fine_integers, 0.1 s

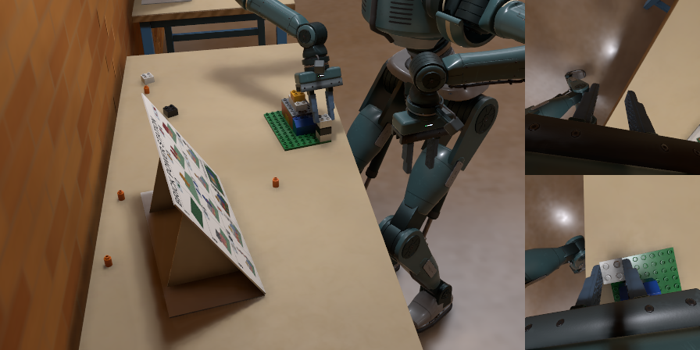R 297 -18 70, 13 40 -91, 95 -32 0, 30. L 371 379 167, 0 0 -100, 95 -31 0, 39. Base. Camera 1271 1176 977, -45 -69 -58, -82 57 -4
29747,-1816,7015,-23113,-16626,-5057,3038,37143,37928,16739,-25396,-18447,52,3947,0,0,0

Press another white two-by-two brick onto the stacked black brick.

29775,-1773,6020,-23110,-16626,-5039,2047,37146,37929,16738,-25396,-18447,54,3947,-22,1,0
